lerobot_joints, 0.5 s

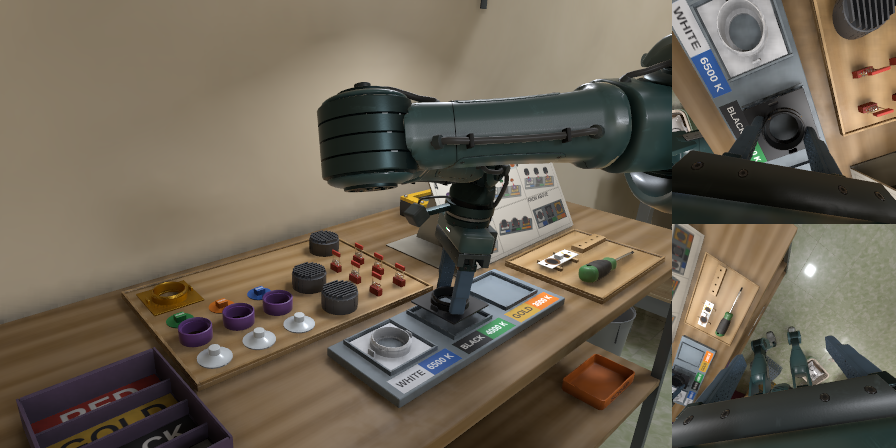R joints 117 36 -92 106 -65 97 -109, 399 -119 312, 0 0 -100, 0 -100 0, 110. L joints 94 106 -117 138 -112 79 -43, 228 401 54, -1 9 -100, 98 19 0, 56. Torso joints 400. Base. Camera -494 521 447, 93 7 -37, 8 -100 1
{"right_j1.pos": 116.9, "right_j2.pos": 35.7, "right_j3.pos": -92.0, "right_j4.pos": 105.5, "right_j5.pos": -65.2, "right_j6.pos": 97.2, "right_j7.pos": -109.0, "right_grip.pos": 100, "left_j1.pos": 94.2, "left_j2.pos": 106.0, "left_j3.pos": -117.3, "left_j4.pos": 138.3, "left_j5.pos": -112.5, "left_j6.pos": 79.4, "left_j7.pos": -43.5, "left_grip.pos": 51, "t1.pos": 400.4, "forward.pos": 0.0, "left.pos": 0.0, "turn_left.pos": 0.0}

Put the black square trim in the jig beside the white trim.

{"right_j1.pos": 116.8, "right_j2.pos": 35.7, "right_j3.pos": -92.0, "right_j4.pos": 105.5, "right_j5.pos": -65.2, "right_j6.pos": 97.2, "right_j7.pos": -109.0, "right_grip.pos": 100, "left_j1.pos": 93.0, "left_j2.pos": 104.2, "left_j3.pos": -119.0, "left_j4.pos": 137.2, "left_j5.pos": -114.0, "left_j6.pos": 77.4, "left_j7.pos": -41.5, "left_grip.pos": 47, "t1.pos": 400.4, "forward.pos": 0.0, "left.pos": 0.0, "turn_left.pos": 0.0}
